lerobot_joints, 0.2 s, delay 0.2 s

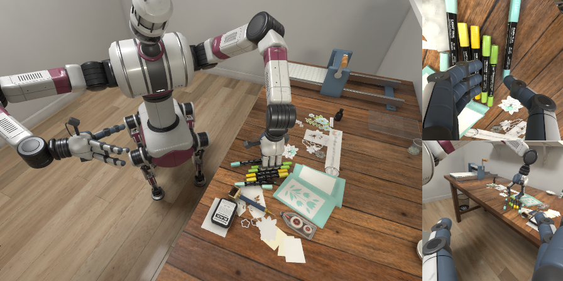R joints 164 72 42 114 7 -54 -22, 563 -172 204, -2 99 -13, 98 5 18, 126, tips 0 -76 145, 23 102 129, 0 74 147, -23 102 129. L joints 162 23 27 78 -39 -72 8, 706 286 64, -15 4 -99, -96 22 16, 34, tips 0 27 145, 23 -25 147, 0 -25 147, -23 -25 147. Torso joints 32. Camera 1162 -71 714, -67 22 -71, 34 94 -3
{"right_j1.pos": 164.0, "right_j2.pos": 72.4, "right_j3.pos": 41.5, "right_j4.pos": 114.4, "right_j5.pos": 7.0, "right_j6.pos": -54.4, "right_j7.pos": -22.1, "right_grip.pos": 100, "right_thumb_x.pos": 0.0, "right_thumb_y.pos": -75.5, "right_thumb_z.pos": 145.0, "right_index_x.pos": 23.0, "right_index_y.pos": 102.4, "right_index_z.pos": 129.3, "right_middle_x.pos": 0.0, "right_middle_y.pos": 73.6, "right_middle_z.pos": 146.7, "right_ring_x.pos": -23.0, "right_ring_y.pos": 102.4, "right_ring_z.pos": 129.3, "left_j1.pos": 162.2, "left_j2.pos": 23.3, "left_j3.pos": 27.0, "left_j4.pos": 77.7, "left_j5.pos": -39.1, "left_j6.pos": -71.7, "left_j7.pos": 8.0, "left_grip.pos": 27, "left_thumb_x.pos": 0.0, "left_thumb_y.pos": 26.6, "left_thumb_z.pos": 144.9, "left_index_x.pos": 23.0, "left_index_y.pos": -24.7, "left_index_z.pos": 146.6, "left_middle_x.pos": 0.0, "left_middle_y.pos": -24.7, "left_middle_z.pos": 146.6, "left_ring_x.pos": -23.0, "left_ring_y.pos": -24.7, "left_ring_z.pos": 146.6, "t1.pos": 31.9}

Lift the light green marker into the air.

{"right_j1.pos": 164.0, "right_j2.pos": 72.4, "right_j3.pos": 41.5, "right_j4.pos": 114.4, "right_j5.pos": 7.1, "right_j6.pos": -54.4, "right_j7.pos": -22.2, "right_grip.pos": 100, "right_thumb_x.pos": 0.0, "right_thumb_y.pos": -75.3, "right_thumb_z.pos": 145.1, "right_index_x.pos": 23.0, "right_index_y.pos": 102.3, "right_index_z.pos": 129.4, "right_middle_x.pos": 0.0, "right_middle_y.pos": 73.6, "right_middle_z.pos": 146.8, "right_ring_x.pos": -23.0, "right_ring_y.pos": 102.3, "right_ring_z.pos": 129.4, "left_j1.pos": 161.4, "left_j2.pos": 24.8, "left_j3.pos": 25.1, "left_j4.pos": 81.9, "left_j5.pos": -40.6, "left_j6.pos": -66.9, "left_j7.pos": 8.8, "left_grip.pos": 27, "left_thumb_x.pos": 0.0, "left_thumb_y.pos": 26.7, "left_thumb_z.pos": 145.5, "left_index_x.pos": 23.0, "left_index_y.pos": -25.5, "left_index_z.pos": 147.0, "left_middle_x.pos": 0.0, "left_middle_y.pos": -25.5, "left_middle_z.pos": 147.0, "left_ring_x.pos": -23.0, "left_ring_y.pos": -25.5, "left_ring_z.pos": 147.0, "t1.pos": 31.9}
